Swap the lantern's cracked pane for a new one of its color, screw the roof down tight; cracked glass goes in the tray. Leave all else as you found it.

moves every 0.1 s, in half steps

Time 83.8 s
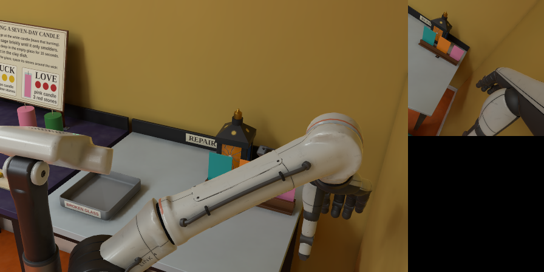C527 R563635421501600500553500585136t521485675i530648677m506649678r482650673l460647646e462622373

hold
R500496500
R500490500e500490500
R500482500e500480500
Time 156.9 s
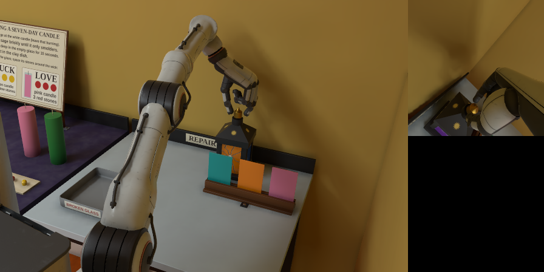C527 R536637578500600500598500482017t521540677i522594678m509562605r486557593l469555585e478593480

hold
hold
R502500496t500505500i500494500
hold
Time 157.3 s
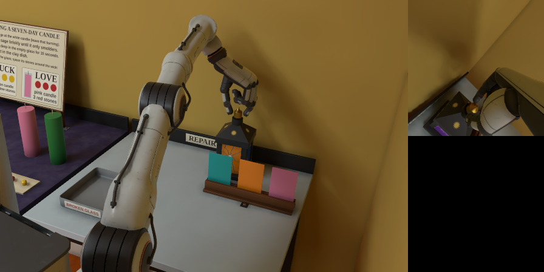C527 R536638578500600499598500482015t522541677i522593678m509562605r486557593l469555585e478594480

Ri500494500
R502498496500498500500t499500500i500498500
Rt500505498i501493498m500500499r500500499l501500499
Rt501511497i502488496m500499495r500500496l501501496
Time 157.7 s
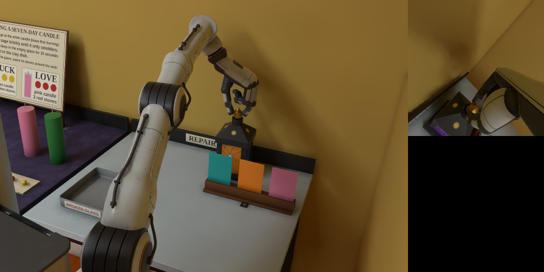C527 R536638578500600499599500483011t522543677i522589679m509562605r486557593l470555585e478594480

R500498496502498501500t501516496i502485495
R500498496502492501500m500500495r500500496l501501496
R500498496500474500500m500500495r500500496l501501496
R502498496501456498500r500500496
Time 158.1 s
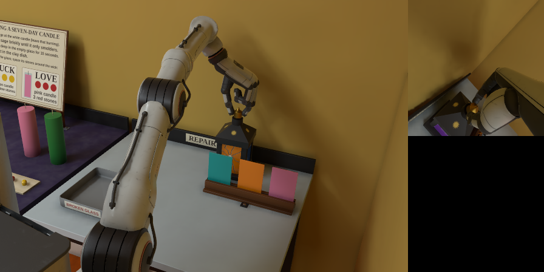C527 R536638578500600499600500492009t522544676i522587678m509562599r486557588l470556579e478588476

R500498496503442499500m500500496r500501496l500501497
R500498496502430501500m500500496r499501496l500501497
R500498496502422501500
R501498494504420502500m500500496r499501497l500501497
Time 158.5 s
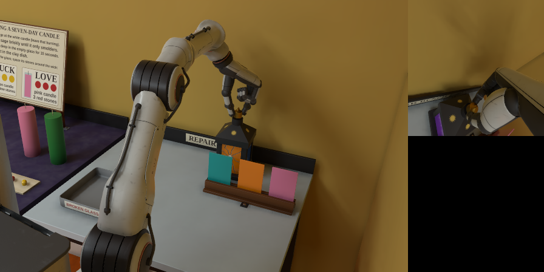C527 R536638578500600498594501535009t522544676i522588678m509562594r486558583l470558576e477574461

R501498494504424502500
R502498495504434500500m500501497r500502498l500501498
R502498496504442500500
R502496496504448502500t499513496m500502498r500502499l500501499
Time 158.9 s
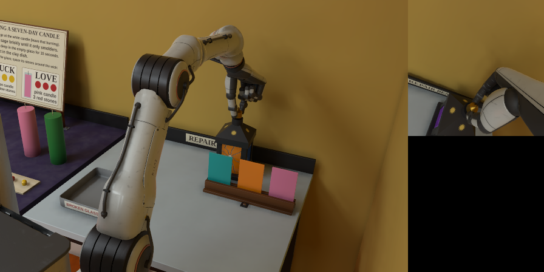C527 R536638578501600498558501582009t523545676i522589678m510563590r486559581l469559573e480569453

R502498496503450503500
R502498496504452502500r499502499
R502496496504452502500
R502496496501450503500
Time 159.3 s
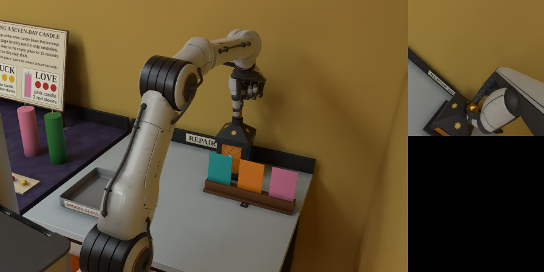C527 R536638578501600499523500597010t522545676i522589678m510564589r485561580l469560572e484571453

R502496496501448503500
R502496496501444503500
R502496496501440503500
R502496496501438503500
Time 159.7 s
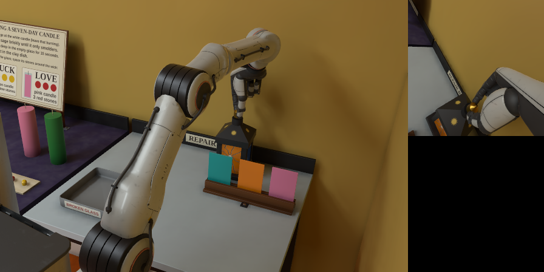C527 R536638578501600499482501598010t522545676i522589678m510564589r485561580l468560572e492577458

R500496496501440503500
R500496496501452503500
R502496496501460503500
R502496496499464502500
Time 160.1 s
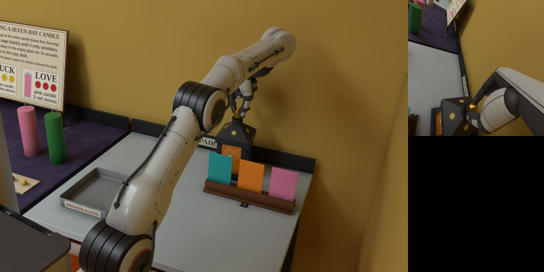C527 R536638578501600501446500584010t522545676i522588678m510564589r485561580l468560572e500590467

R500496496499478502500
hold
hold
hold
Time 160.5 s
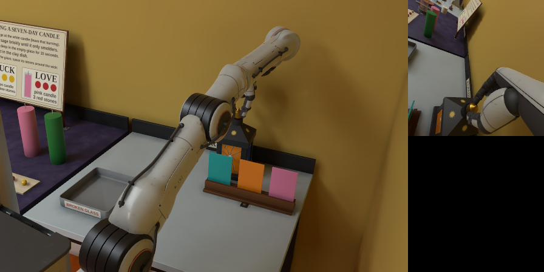C527 R536638578500600500438500578010t522545676i522588678m510564589r485561580l468560572e503597471

Rt500507498i501491498
Rt500501500i500499500
R500496496500506500500t500499500i500501500
R501498498500514500500t500498500i500501500
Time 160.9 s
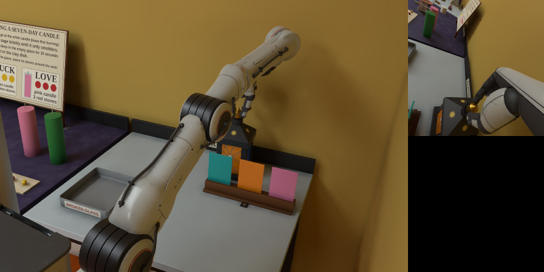C527 R536638578500600500440500580012t522544676i522590678m510564589r485561580l468560572e503596471

R499498497500526500500t500498500i500501500
R499498497500540500500t501497500i500502500
R498498495501548498500i500502499
R499498497501556498500t500498500
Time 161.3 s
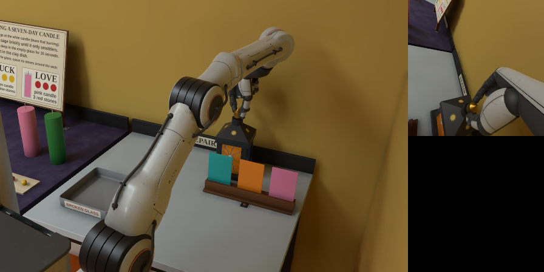C527 R536638577500600499463501593016t522541676i522593678m510564589r485561580l468560572e496583463

R498498499501560498500
R499498497502558496500m500500503r500499502l500499502
R499498497502556496500m500498509r501496505l501497504
R499496497501554498500m499500508r501499504l501497508
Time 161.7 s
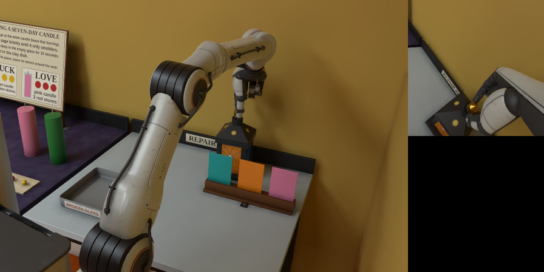C527 R536638577499600499507501600017t522540676i522593678m510563592r486559582l468558574e487573455

R498498499501550498500m499500507r501498508l500499504
R498498499500548496500m499501505r500499507l500500502
R497498497500548496500m500500503r499500505l501500502
R499498497499548497500m500500503r499500503
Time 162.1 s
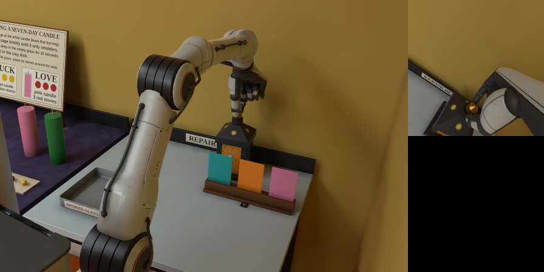C527 R536638578500600500540500592017t522540676i522594678m509563600r486557590l469557579e481569452

R498498499499550497500m500500503r500500503l501500502
R498500499499554497500m500500503l500500502
R499498497499560497500t500499500m500500503l500500502
R499498497498570499500l500500502
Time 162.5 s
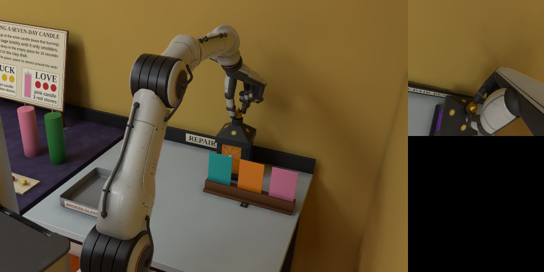C527 R536638577500600500572500569017t522540676i522594678m509563603r486557593l469557582e478570454

R498498499496580498500m500499502l501499502
R500500500496580498500
R498500499496574498500
R498500499496560498500
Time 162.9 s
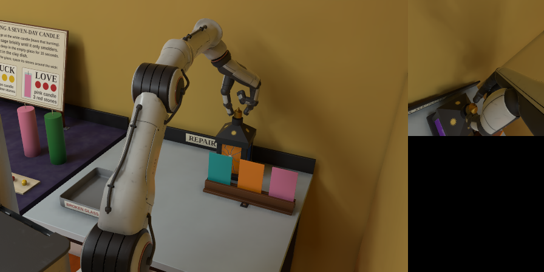C527 R536637578499600501599500511017t522539676i522594678m509562605r486557593l470556584e477580468

R498500499496550498500
R499502497496540500500
R497502497497520501500
hold
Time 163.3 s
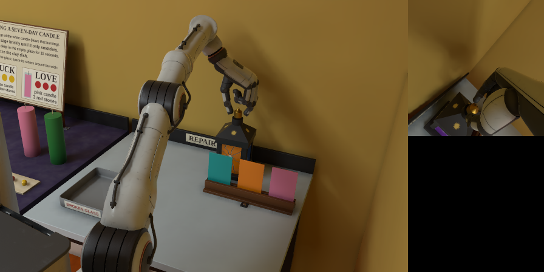C527 R536637578500600500599500483017t522539676i522594678m509562605r486557593l470556584e478593479

hold
hold
hold
Rt500501500i500500501
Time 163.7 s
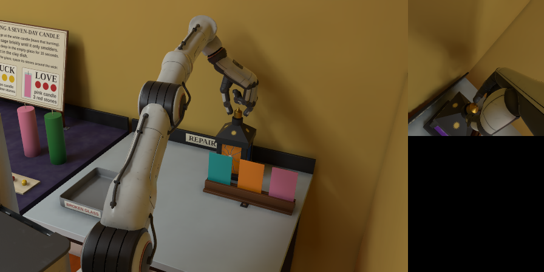C527 R536638578500600500598500483017t522539676i522594678m509562605r486557593l470556584e478593480

R501498498t500504500i500497500
Ri500496500
Rt500504500i500495500
Rt500504500i500496500
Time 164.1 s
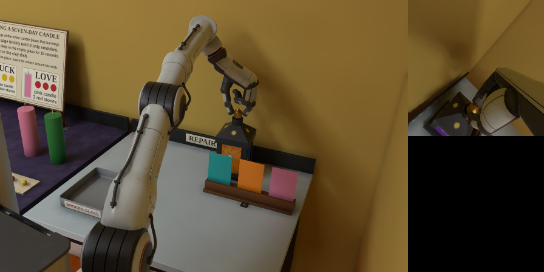C527 R536638578500600500598500483012t522543676i522590678m509562605r486557593l470556584e478594480

R502498496500498500500t499499500i500495500
R502498496500496500500t500502499i500496499
R500498496500492500500t500508498i501492498m500500497r500500497l500500498
R500498496500476500500t501515496i502488496m500499495r500500496l501500496
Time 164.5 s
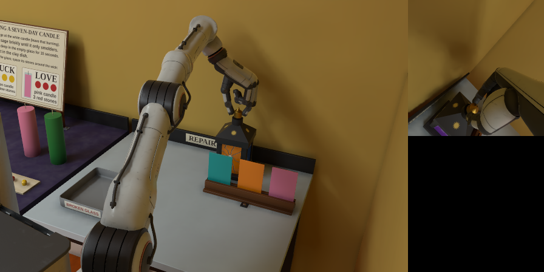C527 R536638578500600499599500486010t522543676i522588678m509562604r486557593l470556584e478592479

R500498496502458501500t501515496i502487496r500500496
R500496496502444501500t500515496i502486496m500500495r500500496l501501496
R502496496502432501500m500500495r500500496l501501496
R502496496502424501500r500501496
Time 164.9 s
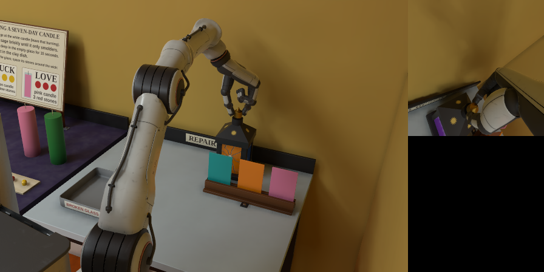C527 R536638578500600498596501527009t523544676i522587678m509562598r486557587l470557578e477578466

R501496494504422500500m500500496r499501496l500501497
R501496494506424501500m500500496r499501496l500501497
R502496495504432502500
R502496495504440502500i502485495m500501496r500501497l500501497
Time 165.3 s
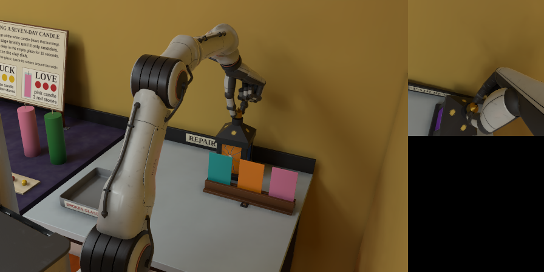C527 R536638578501600498567501574008t523545676i522588678m510561593r486558583l470558575e479570455

R502496496504446502500
R502496496504450502500
R502496496504452502500m500502498r499502499l500501499
R502496496504452502500
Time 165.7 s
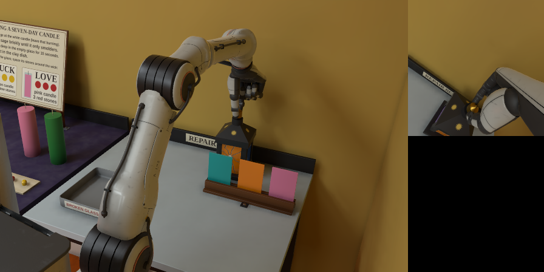C527 R536638578501600499533501594009t522545676i522588678m510563590r486559580l469559573e483570453

R502496496501450503500
R502496496501448503500
R502496496501446503500
R502496496501440503500
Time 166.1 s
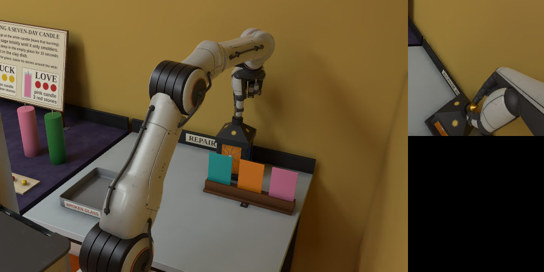C527 R536638578501600499495501600010t522545676i522588678m510564589r485560580l469560572e489574456

R502498496501436503500
R502498496501438503500
R502498496501450503500
R501498498501462503500
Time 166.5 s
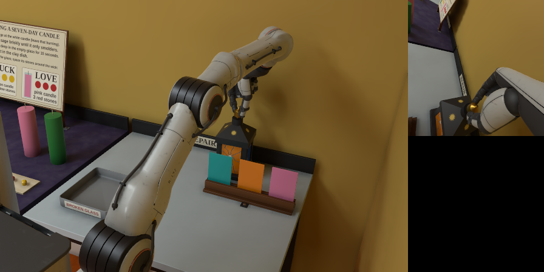C527 R536637578502600500453500588010t522545676i522588678m510564589r485560580l469560572e498587465

R501498498499466502500
R501490498499476502500
R500482496499490502500
R500474496
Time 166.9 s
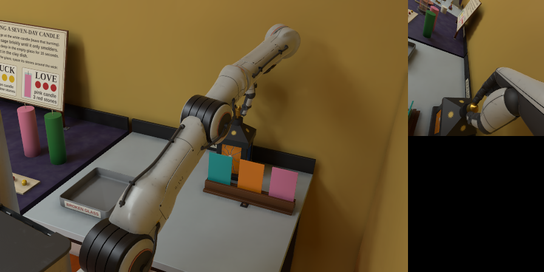C527 R536636578501600501438500579010t522545676i522588678m510564589r485560580l469560572e504599472

R498474495e526592538
R496486494e523584532
Re509540513
R497498492
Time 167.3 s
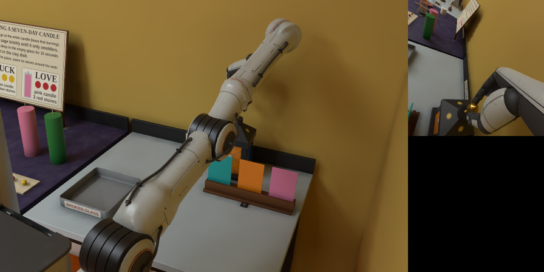C527 R536632578501600501438500579010t522545676i522588678m510564589r485560580l469560572e508613478

hold
hold
R508492493499504502500e497478488
R519484487499510502500e489438471
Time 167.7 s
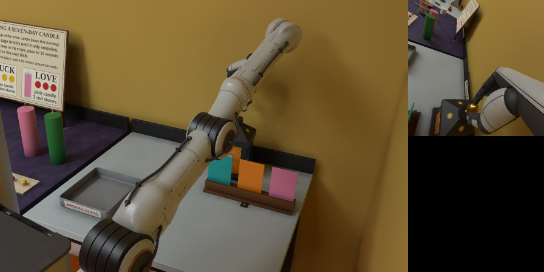C527 R537632577500600500439500579010t522545676i522588678m510564589r485560580l469560572e508610477

R529486480500516500500e483408455
R532494477501520498500e481412450
R534502478501522498500
R537516477501524498500
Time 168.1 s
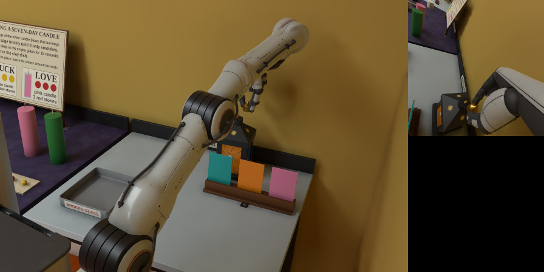C527 R542631574500600499449501586010t522545676i522588678m510564589r485560580l469560572e504593467

R544538472503528499500
R547558469503530499500
R547572469501528498500
R544582472501526498500
